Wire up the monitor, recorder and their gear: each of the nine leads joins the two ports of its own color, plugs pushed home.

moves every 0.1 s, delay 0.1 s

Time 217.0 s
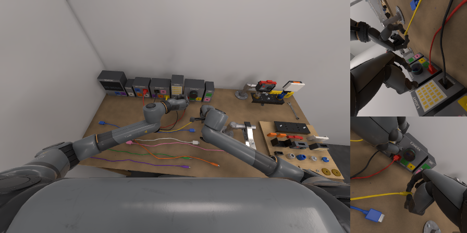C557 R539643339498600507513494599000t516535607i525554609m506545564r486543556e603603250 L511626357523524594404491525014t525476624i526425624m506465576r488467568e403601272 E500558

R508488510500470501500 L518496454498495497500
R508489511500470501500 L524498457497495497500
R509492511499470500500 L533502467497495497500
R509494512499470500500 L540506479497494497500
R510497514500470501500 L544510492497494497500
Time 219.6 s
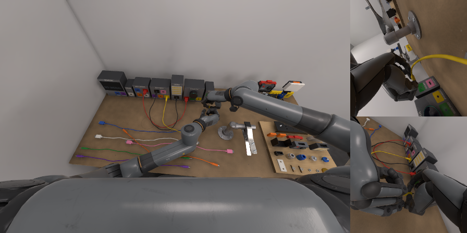C557 R548636351494600501420494559000t516535607i525554609m506545564r486543556e620567266 L547633341514525596401502514014t525476624i526426624m506465576r488467568e439620258 E500558

hold
L499501501
hold
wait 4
L501499499
L501498499
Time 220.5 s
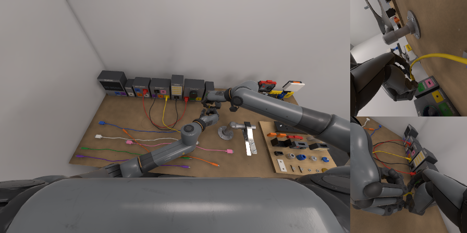C557 R548636351494600501420494559000t517535607i525554609m506545564r486543556e620567266 L547633341514525596401502513014t525476624i526425624m506465576r488467568e439620258 E500558

hold
hold
Rt504510497
hold
hold
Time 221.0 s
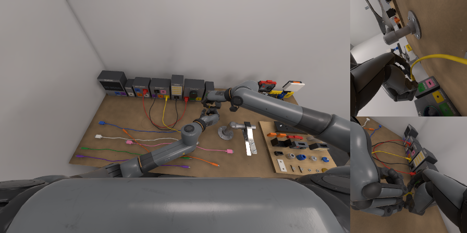C557 R548636351494600501420494559000t517535607i525554609m506545564r486543556e620567266 L548633341514525596401502513014t525476624i526425624m506465576r488467568e440620258 E500558

hold
Lt500491500i499509501
Lt501479497i499513498
Li499516496
Li499516495
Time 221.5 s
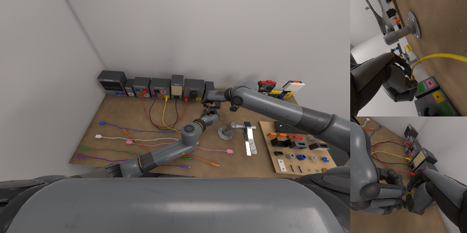C557 R548636351494600501420494559000t517535607i525554609m506545564r486543556e620567266 L548633341514525596401502514003t525468624i525432625m506465576r488467568e439620258 E500558

Rt503508497i499490493 Lt501491498i499515494
Rt503507497m500500499 Lt500487496i499514493
Rt502503499i500494496 Lt501483494i499514493
Lt501478491i499514493
Lt501475488
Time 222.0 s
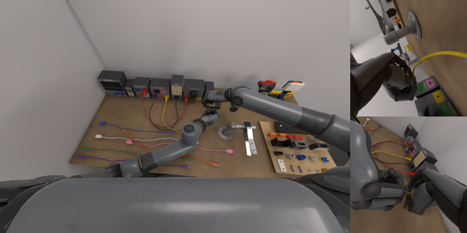C557 R548636351494600501420494559000t518534608i525554609m506545563r486543556e620567266 L548633341514525596401502514000t525460623i524444621m506465576r488467568e440620258 E500558

Rt502505498 Lt501474487
Li499513493
Lt502493496
Lt501510502i500504501
Lt501520502i501485504
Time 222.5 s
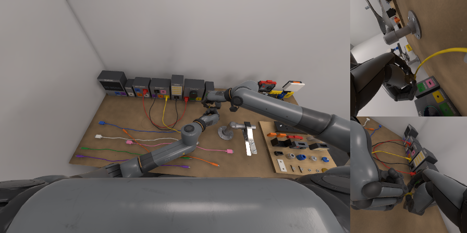C557 R548636351494600501420494559000t518533608i525554609m506545563r486543556e620567266 L547633341514525596401502513000t524454622i524444620m506465576r488467568e439620258 E500558

Lt500518501i501485504
Lt500513501
Li501490501
hold
Rt502507497i500493495
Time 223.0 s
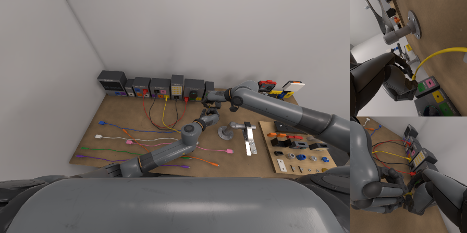C557 R548636351494600501420494559000t518533608i525554609m506545563r486543556e620567266 L547633341514525596401502513010t525475624i525432624m506465576r488467568e439620258 E500558

Rt502508497
Rt502509496i499491494
Rt502510496
Rt503511495i499490493
hold
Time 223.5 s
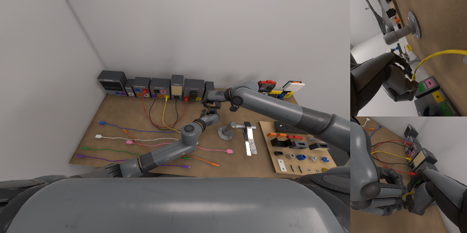C557 R548636351494600501420494559000t517534607i525554608m506545563r486543556e620567266 L547633341514525596401502514013t525476624i526427624m506465576r488467568e439620258 E500558

hold
hold
L499500494
L499500489
Rt503509496i500491494 L499500492
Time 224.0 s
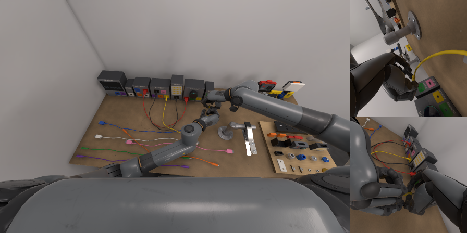C557 R548636351494600501420494559000t517534607i525554608m506545563r486543556e620567266 L547633340514525596401502514014t525476624i526426624m506465576r488467568e439620257 E500558

Rt502505498i499494496
Rt502504499i500495497
hold
hold
hold
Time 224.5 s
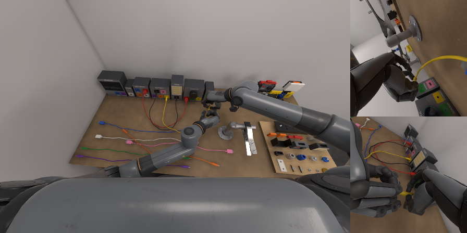C557 R548636351494600501420494559000t518533608i525554608m506545563r486543556e620567266 L547633338514525596401502513014t525476624i526426624m506465576r488467568e439620256 E500558

L498501500501504500500
L497502502501508500500
L496503507501510500500
L497504510502510500500
Rt501506498 L499503509501506500500
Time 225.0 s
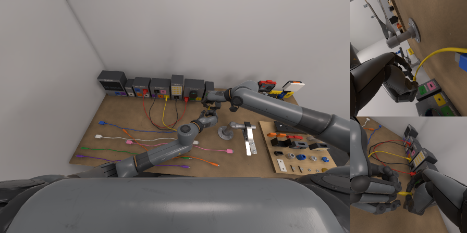C557 R548636351494600501420494559000t518533608i525554608m506545563r486543556e620567266 L547633339523523594403502523014t525476624i526426624m506465576r488467568e434619260 E500558

L501501504
Rt501506497
Ri500494496
hold
hold
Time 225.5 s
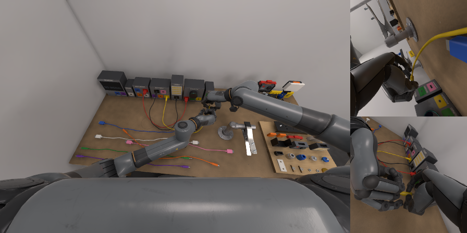C557 R548636351494600501420494559000t518534608i525554609m506545563r486543556e620567266 L547634342528523593404502528014t525476624i526426624m506465576r488467568e433618262 E500558

L500501500
L500502500
hold
hold
hold
Lt500485499i499507501
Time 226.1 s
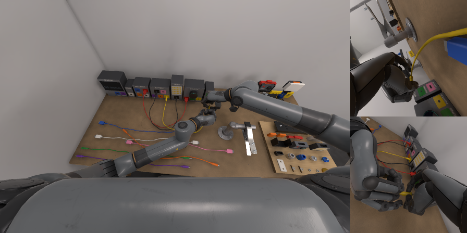C557 R548636351494600501420494559000t517534608i525554608m506545563r486543556e620567266 L547635342528523593404502528014t525476624i526426624m506465576r488467568e434618262 E500558

Lt501479497i499516496
Li499516496
Li499515495
Lt500493499i499515494
Lt500490497i499514493
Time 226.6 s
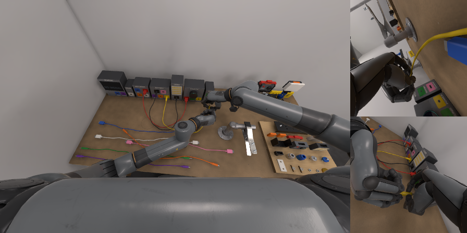C557 R548636351494600501420494559000t517534607i525554608m506545563r486543556e620567266 L547635342528523593404502528000t525459623i525440622m506465576r488467568e434618262 E500558

Lt501485495
Rt501506498 Lt501481492i499512494
Lt501477489
Lt501475487
Rt501507497 Lt502474486
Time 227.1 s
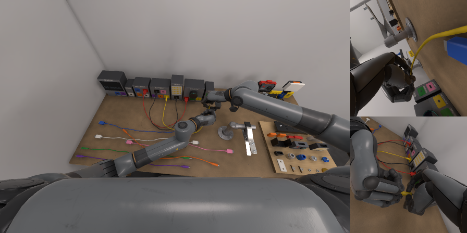C557 R548636351494600501420494559000t518534608i525554608m506545563r486543556e620567266 L547635342528523593404502528000t525458623i525441621m506465576r488467568e434618262 E500558

hold
hold
Rt502506498i500495497
Rt502503499i500497498
Rt500501500i500499500 L500499499
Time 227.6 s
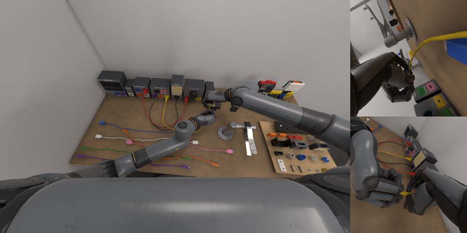C557 R548636351494600501420494559000t517534607i525554608m506545563r486543556e620567266 L547635342528523593404502528000t525455621i525439621m506465576r488467568e434618262 E500558

R499499500t500499500i500501500 L500498499
R499498500t500499500i500502500
Rt500498500i500502500 L500498500
R500499500t500498500i500503500
R501497501t501493500i501509500m500499503r500499502
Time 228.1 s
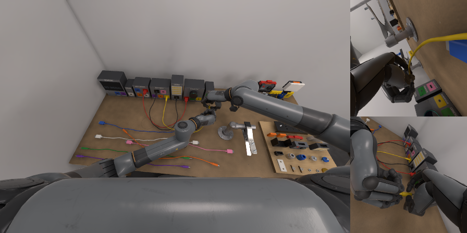C557 R547635351493600501420494559003t517531608i525556609m506545563r486543556e620567266 L547634342528523593404502528000t525455621i525439621m506465576r488467568e433618262 E500558

R502492503t500487501i501514500m500499507r500499505
R507485503t500488501m500499509r500499505 L500499500
R520479501t500496500r500499505
R530477499m500500505r500499505
R532480497r500499504
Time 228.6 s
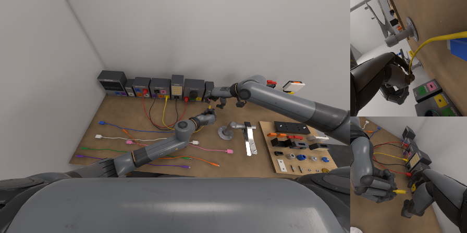C557 R554628352494600502420494559021t517520608i526570609m506543572r487541562e622562264 L547634341528523593404502528000t525454621i525439621m506465576r488467568e433618263 E500558

R527487496t500501499r500499503 L499501501
R517494498m500500501 L496502506497497503500
R507498499t500501500 L491505515492493506500
Rr500500501 L483510527486488509500
R500501501 L480515534483486511500
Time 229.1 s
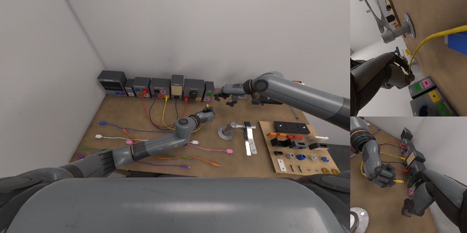C557 R563623351493600502420494559019t517522607i526570609m506543574r487540566e624554259 L544636346520532593402498521000t525454621i525439621m506465576r488467568e431614270 E500558

L485518534486489510500
R501501499 L491517529491492507500
R500501499 L496511518
L499505508499499501500
hold
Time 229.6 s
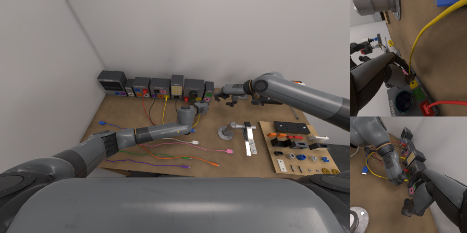C557 R563624350493600501420494559019t517522608i526570609m506543574r487540567e624555259 L537645360501549587401488508000t525454621i525439621m506465576r488467568e433605285 E500558

hold
hold
hold
L500500501499501500500
L500501503499502500500
L500502504499503500500
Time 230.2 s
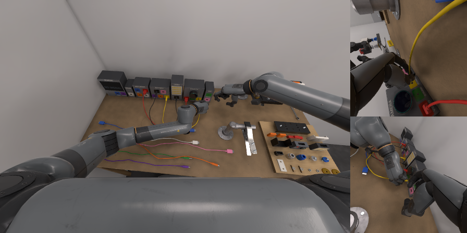C557 R564624351493600501420494559019t517522608i526570609m506543574r487540567e624555259 L537645361501550587401487509000t525454621i525439621m506465576r488467568e433605286 E500558

L500502504499504500500
L499501504
L500500504
L501500503
L501499503
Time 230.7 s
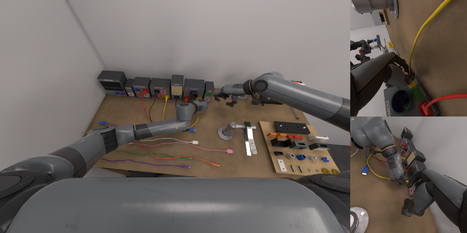C557 R564624350493600501420494559019t517522608i526570609m506543574r487540567e624555259 L538646363505551586402487513000t525454621i525439621m506465576r488467568e433603288 E500558

L501499503t500506503
L500500503t500506503
L500500503
hold
L500500500
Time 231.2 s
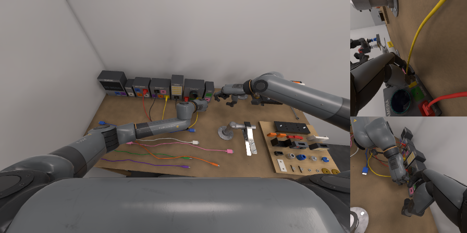C557 R564624350493600501420494559019t517522608i526570609m506543574r487540567e624555259 L538646365505551586402487513000t525459623i524447619m506465576r488467568e434602289 E500558

hold
L500500500
hold
hold
L500499497
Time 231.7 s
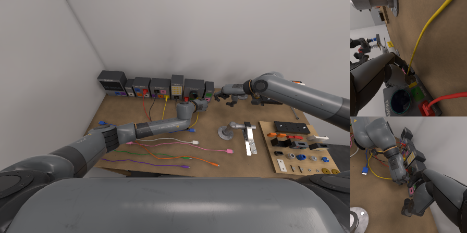C557 R564624350493600501420494559019t517522608i526570609m506543574r487540567e624555259 L538646365505551586402487513000t525459623i524447619m506465576r488467568e434602289 E500558

L500499494
L500500488
L500499483
L500498480
L501499479
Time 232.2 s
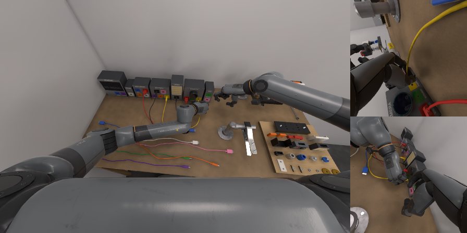C557 R564624350493600501420494559019t517522608i526570609m506543574r487540567e624555259 L538645359505551586402488513000t525459623i524447619m506465576r488467568e432604287 E500558

L501499479
L500500480
L500499484
L500500488
L500499492
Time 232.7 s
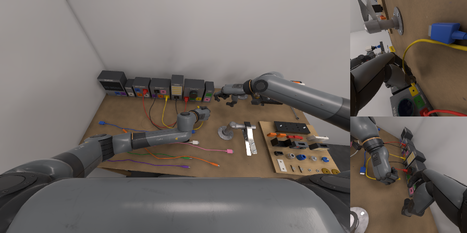C557 R564624351493600501420494559019t517522608i526570609m506543574r487540567e624555259 L538645349505551586402488513000t525459623i524447619m506465576r488467568e430607283 E500558

L500500496
hold
hold
hold
L500500499
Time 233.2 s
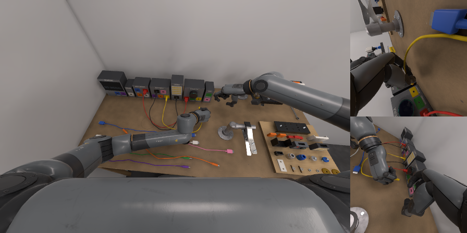C557 R563624350493600501420494559019t517522608i526570609m506543574r487540567e624555259 L538645347505551586402488513000t525459623i524447619m506465576r488467568e429608281 E500558

L501501498
L501504496
L502508493
L503511490
L503511491
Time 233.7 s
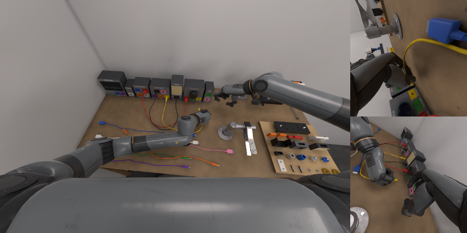C557 R564624350493600501420494559019t517522608i526570609m506543574r487540567e624555259 L539647345505551586402488513000t525459623i524447619m506465576r488467568e430609280 E500558

L502510494
L501507497
hold
hold
hold
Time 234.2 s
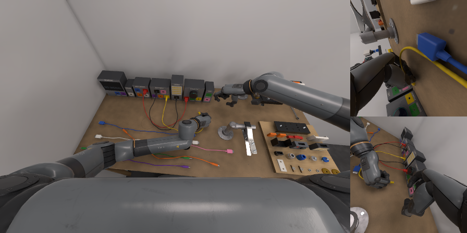C557 R564624351493600501420494559019t517522608i526570609m506543574r487540567e624555259 L540651343505551586402488513000t525459623i524448619m506465576r488467568e431611277 E500558

Lt500512501i501494504
Lt499516501i501485505
Lt500515501i502485505
Li501485503
L500502499i501484503
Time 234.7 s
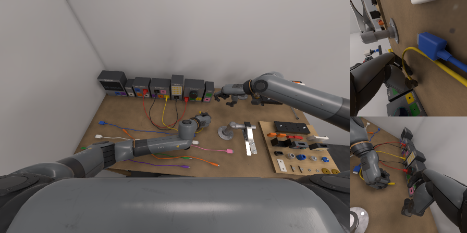C557 R564624351494600501420494559019t517522608i526570609m506543574r487540567e624555259 L540651343505550586402488513005t525474624i525438622m506465576r488467568e431611277 E500558

Li501484503
Li502484503
Li502484502
Li502484502
Li502484501
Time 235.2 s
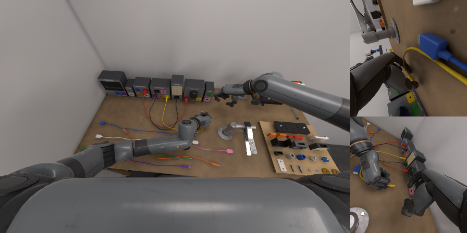C557 R564624351494600502420494559019t517522608i526570609m506543574r487540567e625555260 L540650343505550586402488513011t525476624i526430624m506465576r488467568e431611277 E500558

Li502484501
hold
Li502484501
hold
hold
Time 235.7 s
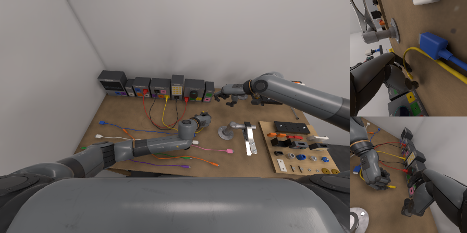C557 R564623351494600502420494559019t517522608i526570609m506543574r487540567e625555260 L540650343505550587401488513013t525476624i526427625m506465576r488467568e431611277 E500558

Li501486500
hold
hold
L501506500
hold
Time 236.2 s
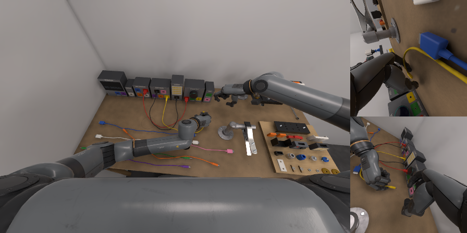C557 R564623351494600501420494559019t517522608i526570609m506543574r487540567e625555260 L540650343505550587401488513014t525476624i526425625m506465576r488467568e431611277 E500558

R500501501t500503500i500498500
R495505502t500501500i500499500 L504504497
R488511504500499500500t501505499i500496499m500500499r500500498 L506501493
R477521507500497500500t500504500i500496500m500501500r500500499 L507493488i501488500
R467529508500496500500t501503499i500497499 L506483485i501491500
R465534507500497500500t500499500i500499501m500500501r500500501 L503472485i501495500
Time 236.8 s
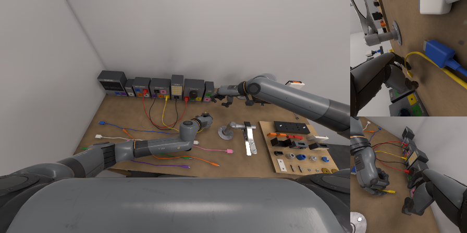C557 R558629352493600501418494557013t518526607i526567608m506543574r487540566e622561263 L541648340505551586402488513019t525476624i527414625m506465576r488467568e432611277 E500558

R469537506500497500500t500499500i500499500 L500467485
R480536504t500504499i500495499m500500498r500500499 L499471488
R491532501t499500500i500499500m500501500r500500501 L500479492
R498521500t500505499i500496499m500500499r500500499 L501488495
R500509500t500499501i500503501m500500501r500500501 L501495498
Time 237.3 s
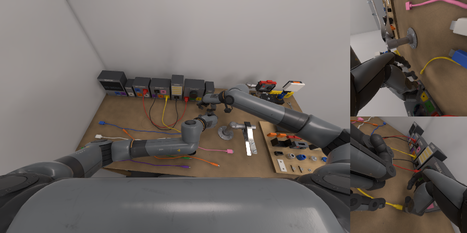C557 R545648355494600500416495554009t518528607i525563608m506544574r487540566e615576271 L542634333505551586402488513022t525476624i528410625m506465576r488467568e430610278 E500558

R500502500
L499499500
hold
L500500500
L499500500
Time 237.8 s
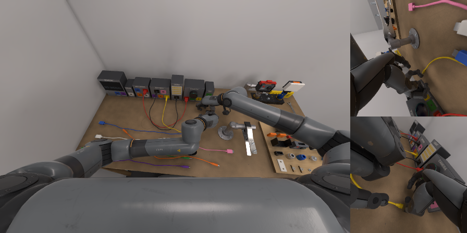C557 R544650355494600500416494554011t518527608i526566609m506544574r487540567e614577271 L542632333505551586402488513022t525476624i528410625m506465576r488467568e430609279 E500558

L494498499
R501499499500501500500 L486496499501500499500
R503497499500503500500 L472492500503499498500e472495494
R504496499500505500500 L460488500504499497500e461492489
R505495499500507500500 L452486499504499497500
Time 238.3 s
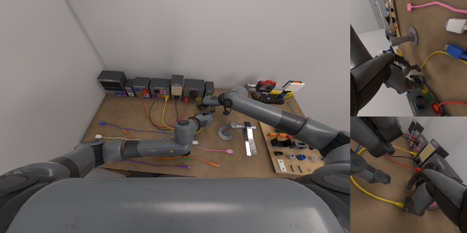C557 R545649355493600501418494557011t518527608i526566609m506544574r487540567e614577270 L533630333505548588401489512022t525476624i528410625m506465576r488467568e423608277 E500558

R506493499501508500500 L448485499505498497500
R508492499501509500500 L447487499505498497500
R509494498500510500500 L446489500505498496500
R509496499500511500500 L445491500505498496500
R508499499500510500500 L445494500506498497500
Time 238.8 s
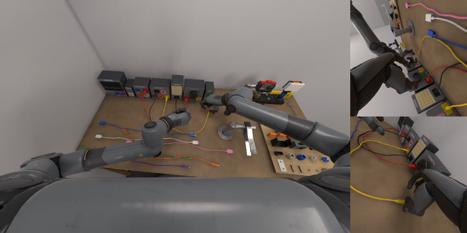C557 R549646354494600502429494570011t518527608i526566609m506544574r487540567e617575265 L504623333506540591400496508022t525476624i528410625m506465576r488467568e397601263 E500558

R506505499500507500500 L446496500506498497500
R504509499500505500500 L448498500505498496500
R502510499 L456499500504499497500
R501508500 L466501500503499498500
L480501500502499499500
